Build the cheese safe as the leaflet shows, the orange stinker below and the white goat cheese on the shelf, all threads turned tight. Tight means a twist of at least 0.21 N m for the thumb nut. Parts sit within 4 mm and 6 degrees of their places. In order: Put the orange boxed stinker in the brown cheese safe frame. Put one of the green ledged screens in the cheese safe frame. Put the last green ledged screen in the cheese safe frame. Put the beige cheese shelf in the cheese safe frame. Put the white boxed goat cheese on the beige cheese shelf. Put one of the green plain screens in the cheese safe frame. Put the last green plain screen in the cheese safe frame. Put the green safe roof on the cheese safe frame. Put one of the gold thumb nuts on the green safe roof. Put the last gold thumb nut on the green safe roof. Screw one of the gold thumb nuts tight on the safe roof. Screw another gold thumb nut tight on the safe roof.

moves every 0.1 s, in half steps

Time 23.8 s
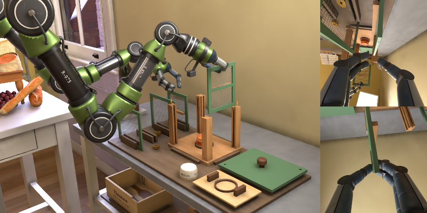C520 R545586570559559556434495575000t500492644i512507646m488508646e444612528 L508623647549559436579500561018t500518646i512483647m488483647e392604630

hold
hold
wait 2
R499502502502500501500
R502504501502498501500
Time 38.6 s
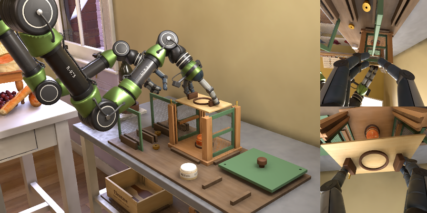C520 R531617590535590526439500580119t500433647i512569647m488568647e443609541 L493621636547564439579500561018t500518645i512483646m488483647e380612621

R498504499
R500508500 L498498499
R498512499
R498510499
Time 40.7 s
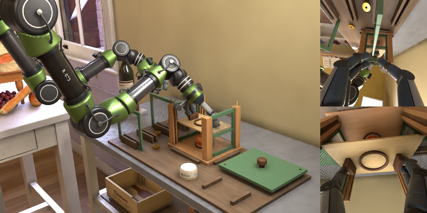C520 R531638590535590526439500579123t500430646i512570647m488570647e437613536 L493621636547564439579500561018t500518645i512483646m488483647e380612621

Rt500498500i500502500m500502500
R498500499t500499501
hold
Rt500500501i500500501
hold
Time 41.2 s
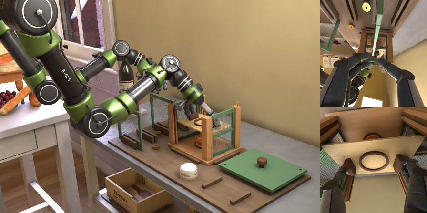C520 R531638590535590526439500580126t500428647i512573647m488572647e437613536 L493621636547564439579500561018t500518645i512483646m488483647e380612621

R497480501
R497446501
R498412499
R498394499t500499500m500501500
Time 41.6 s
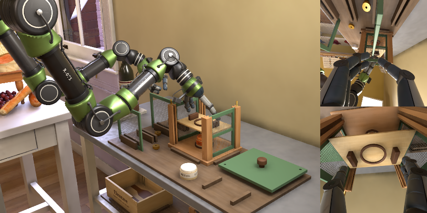C520 R531629590535590526439500580126t500428647i512572648m488572647e439612538 L493621636547564439579500561018t500518645i512483646m488483647e380612621

R483390485t500498499i500501499m500502500
R457396462t500497498
R434416432501496498500t500498499
R418446403505492496500
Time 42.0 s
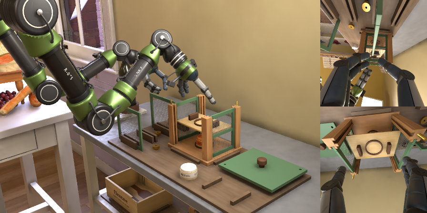C520 R525613584535590527439500579126t500426646i512573647m488574647e440612538 L493621636547564439579500561018t500518645i512483646m488483647e380612621

R422490387506488494500t500507500i500492500m500492500
R435534380507486493500t500512500i500488500m500488500
R453572382508484491500i500489500m500490499
R465596389511484490500t500503500i500499500m500501499
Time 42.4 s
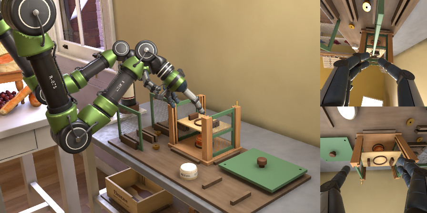C520 R515619564537587534432500573108t500437646i512562647m488562647e424618523 L493621635547564439579500561018t500518645i512483646m488483647e380612621

R471608393511482490500t500511502i500492501m500493501
R474612397511482490500t500501500i500499500m500499500
R475614398509482489500t500511501i500491501m500490501
R475616398510484487500t500498498i500501499m500501499
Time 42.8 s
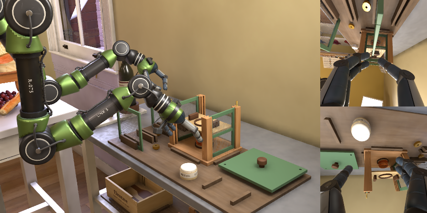C520 R511638548537582543424499565098t500443647i512557648m488558648e402619511 L493621635547564439579500561018t500518645i512483646m488483647e380612621

R478604409509486489500t500504500i500496500m500497500
R483584431507492493500t500495499i500503499m500502499
R488556458503496495500
R494532480502498497500t500496499m500502499
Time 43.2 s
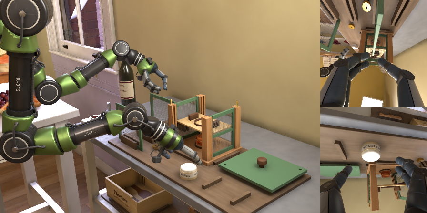C520 R509651537537579548421500561102t500440646i512559647m488559647e389617511 L493621635547564439579500561018t500518645i512483646m488483647e380612621

hold
hold
hold
hold
R500500500t500508500i500492500m500491500
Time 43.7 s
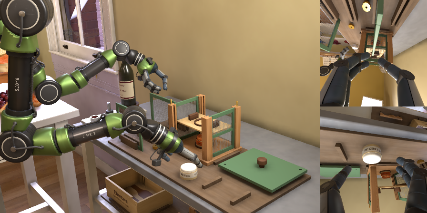C520 R509652536538579549421500561103t500439645i512559647m488560646e388617512 L493621635547564439579500561018t500518645i512483646m488483647e380612621

R502502504t500512500i500488500m500488500
R504504505t500512500m500488500
R504504505t500502500i500500499m500499500
R505504503t500504500i500497500m500496500
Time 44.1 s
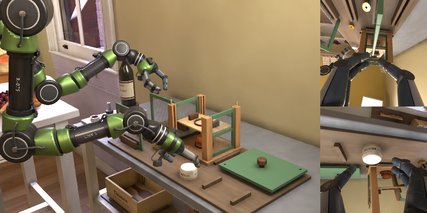C520 R510653537538579549421500561083t500449646i512550646m488550647e389617512 L493621635547564439579500561018t500518645i512483646m488483647e380612621

R505504503t500503500i500497500m500496500
R504506505t500505500i500494500
R504506505t500501500i500499500m500499500
R504506505t500506500i500496500m500496500
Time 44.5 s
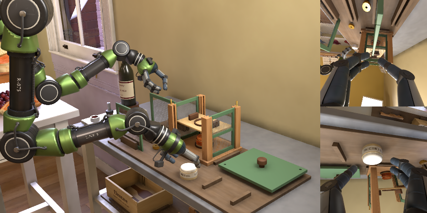C520 R511654538538579549421500561076t500453646i512546646m488546646e390617512 L493621635547564439579500561018t500518645i512483646m488483647e380612621

R505506503t500502500i500498500m500498500
R506508506t500504500i500496500m500496500
R507514507t500502500i500497500m500497500
R507532507t500503500
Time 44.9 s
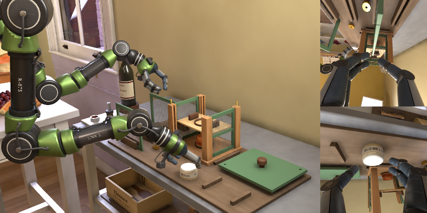C520 R512656539538579549421500561068t500457646i512543646m488542646e391618511 L493621635547564439579500561018t500518645i512483646m488483647e380612621

R506546506t500507499i500495500m500495500
R503542502t500507500i500493500m500493500
R502526501t500501500i500499500m500499500
Rt500505500i500496500m500496500
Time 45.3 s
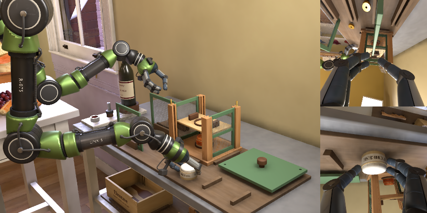C520 R513663540538579549421500561059t500462645i512538647m488538646e392618511 L493621635547564439579500561018t500518645i512483646m488483647e380612621

Rt500503500i500497500m500497500
Rt500505500i500495500m500495500
Rt500500501i500495500m500495500
Rt500501500i500499500m500499500
Rt500505499i500497500m500497500
R498486503t500511498i500494499m500495499
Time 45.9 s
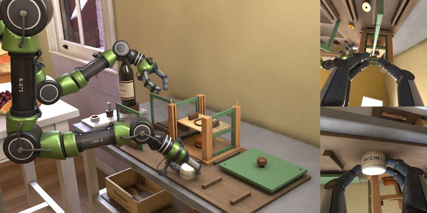C520 R513663540538579549421500561053t500465646i512536647m488534647e393618511 L493621635547564439579500561018t500518645i512483646m488483647e380612621

R495462511t500513497i500492499m500493499
R491436534500496500500t500511498i500491499m500493499
R484416565500494500500t500511498i500489499m500491499
R479408595500490500500i500489498
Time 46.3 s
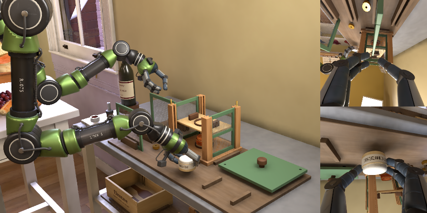C520 R512655544537579549420500560051t500467645i512536647m488534647e393618510 L493621635547564439579500561018t500518645i512483646m488483647e380612621

R476406612500490500500
R477408617500488500500
R481408620500488500500
R498416618502488501500
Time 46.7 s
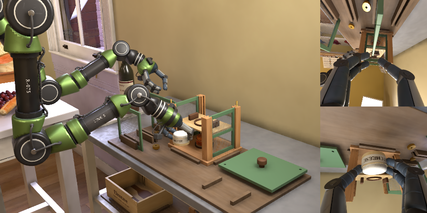C520 R509640563534579551417501555051t500467645i512536647m488533647e400619509 L493621635547564439579500561018t500518645i512483646m488483647e380612621

R527426617502488501500
R563444609502488501500
R598466593500488500500
R611486572500490500500
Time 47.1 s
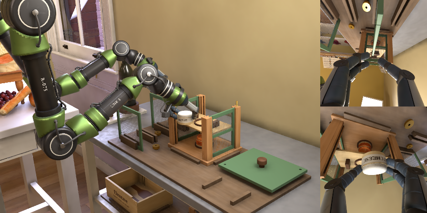C520 R517630582530579553413500550051t500467645i512536647m488533647e417619518 L493621636547564439579500561018t500518645i512483646m488483647e380612621

R601506553
R573516533501496498500
R540516515
R514510504
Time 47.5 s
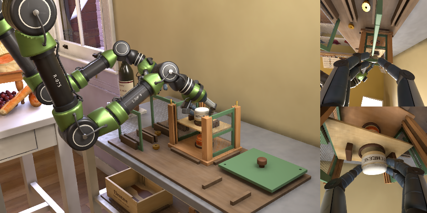C520 R531632589529579554412500547051t500467645i512536647m488533647e429617525 L493621636547564439579500561018t500518645i512483646m488483647e380612621

R500504500
hold
hold
hold
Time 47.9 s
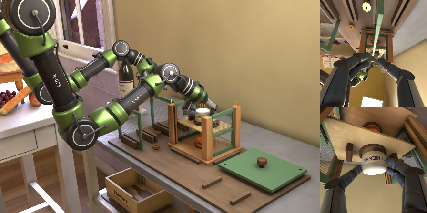C520 R531632590529579554412501547051t500467645i512536647m488533647e429617525 L493621635547564439579500561018t500518645i512483646m488483647e380612621

R500506500 L498526499
R500514500 L498550499
R500518500t500512498i500489498m500491498 L497564498
R499518502t500509499i500491499m500493499 L498556499t500496500i500504500m500505500
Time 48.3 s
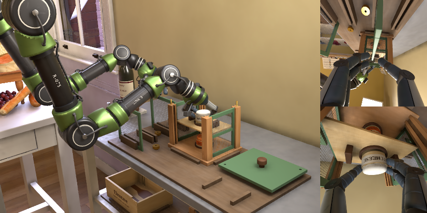C520 R532634590529579554412501547051t500467645i512536647m488533647e429617525 L493627635546564439579500561018t500518645i512483646m488483647e379613620

R497512501t500503500i500497500m500498500 L498536499t500495500i500505500
R497508501t500499500i500501500m500501500 L498520499m500505500
Rt500498500i500502500m500503500 Lt500495500i500505500m500506500
Rt500497500i500504500m500504500 Lt500495500i500505500m500505500
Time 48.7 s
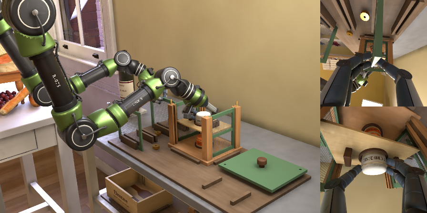C520 R532636590529579554412501547054t500465645i512537647m488535647e429617525 L493632635547564439579500561008t500513645i512488647m488489647e378613620

Rt500496500i500505500m500505500 Lt500495500i500505500m500506500
Rt500495500i500503500 Lt500499500i500505500m500501500
Ri500501500 Lt500501500i500505500
Rt500498500i500499500 Lt500490495i500506497m500509496
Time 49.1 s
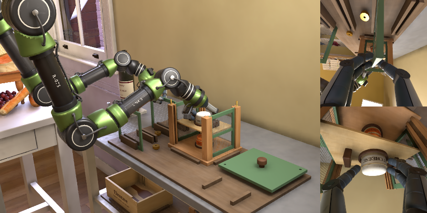C520 R532636590529579554412501547063t500460645i512540647m488539647e429617525 L493632635547564439579500561003t500512646i512492647m488491647e378613620

R499476497 L498484499t500480490i500512494m500516493
R500438496 L498460499t500473484i500518490m500521489
R514410481503502499500 L497430501t500475485
R536404452504506498500 L497408501t500476486
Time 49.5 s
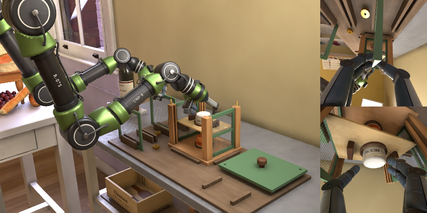C520 R532629589529579554412501547063t500460645i512540647m488539647e431617526 L493627635547564439579500561000t500509644i512493646m488492647e379613620

R561424420508510495500t500505500i500495500m500495500 L497386501
R580446396509514494500 L498368499t500477487i500518490
R590468384511516493500t500505500i500495500m500495500 L499352497
R593476379510518492500t500505500i500495500m500495500 L503346495
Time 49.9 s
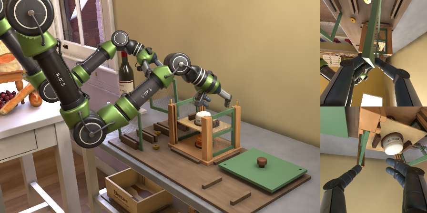C520 R544619575535575556415500553055t500464646i512536647m488535647e437615524 L493607636547564439579500561000t500508644i512493646m488492647e384610623

R594486377510518492500t500505500i500495500m500495500 L517352487500502500500
R594494377510518492500t500504499i500497499m500497499 L540364473499504502500
R591514382510518492500t500511497i500491498m500491498 L569392456
R586538386510518492500t500503500i500497500m500498500 L597426437498504503500
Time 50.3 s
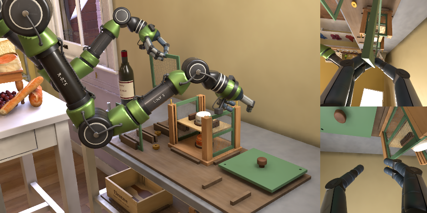C520 R561618555543570556421500561043t500470645i512530646m488530646e444613520 L499584632546564439580501560000t500508644i512493646m488492647e398602627

R575570400509516494500t500507499i500494499m500494499 L616458425498504503500
R559600419506512494500t500495502i500502501m500503501 L626480420496504502500
R542624443505510496500t500496501m500502501 L629492419497504501500
R523638467 L629498419497504501500
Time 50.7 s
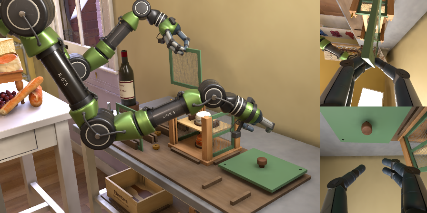C520 R573632540549567556425500566040t500471645i512528646m488528646e447612516 L520579620542564436581504558000t500508644i512493646m488492647e412591624

R508622484i500502500 L626500420497504501500
R499586495 L623502421499504502500
R496546500 L604514433499502502500
L574532452
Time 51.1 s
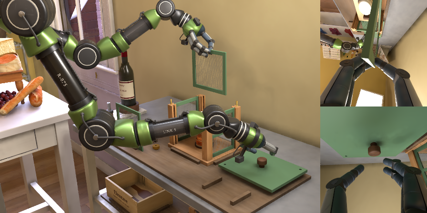C520 R574649538551566556426500568043t500469645i512530647m488530647e446613515 L541580607539564434583506555000t500508644i512493646m488492647e425576619

L539540475
L515532491
L503518499
Lt500478488i500519489m500521489
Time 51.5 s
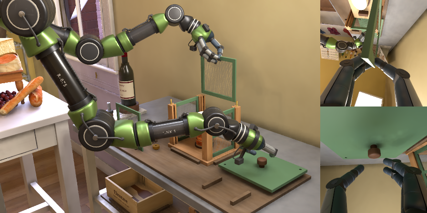C520 R574649538551566556426500568043t500469645i512530647m488530647e446613515 L547585603539564434583506555000t500508644i512493646m488492647e427573617

hold
hold
hold
hold
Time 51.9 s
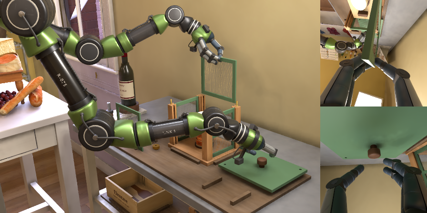C520 R574650538551566556426500568043t500469645i512530647m488530647e446613515 L547586603540564434583506556000t500508644i512493646m488492647e427573617

L495498501
hold
R496496502
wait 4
L496500500498504499500
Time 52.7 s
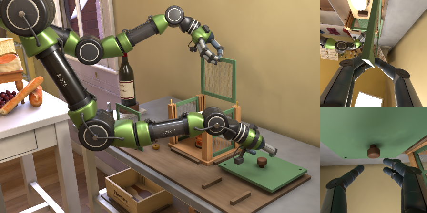C520 R574649538551566555426500568043t500469645i512530647m488530647e446613515 L547586603540564434583506556000t500508644i512493646m488492647e427573617

L496504500497508498500
L496508500497510498500
L495510501
L495510501
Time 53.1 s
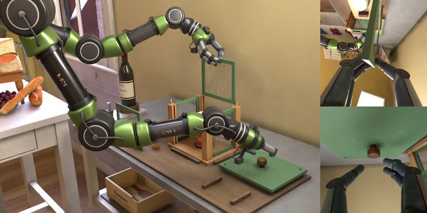C520 R574649538551566555426500568043t500469645i512530647m488530647e446613515 L547587603537563432585506552000t500508644i512493646m488492647e428573618

L494510499500502500500
L494508499
L496508500
L496508500
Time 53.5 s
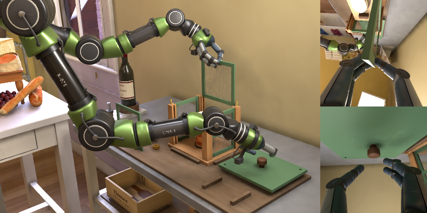C520 R574649538551566556426500568043t500469645i512530647m488530647e446613515 L546589603536563431586506551000t500508644i512493646m488492647e427573618

L497508501
hold
hold
hold
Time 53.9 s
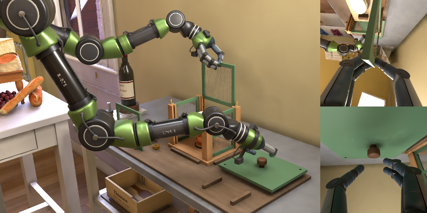C520 R574649538551566556426500568043t500469645i512530647m488530647e446613515 L546590603537563431586506551000t500509644i512493646m488492647e427573618

Lt500479489m500522488
L495498501
hold
L495518501
L495552501
L495588501
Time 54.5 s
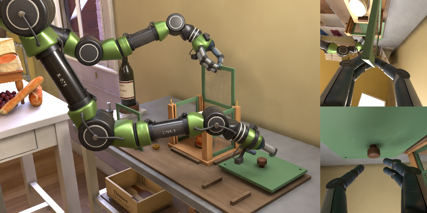C520 R574649538551566556426500568043t500469645i512530647m488530647e446613515 L546595603536563431586506551000t500509644i512493646m488492647e427574618

L496606502
L496612502
L496612502
L495610501
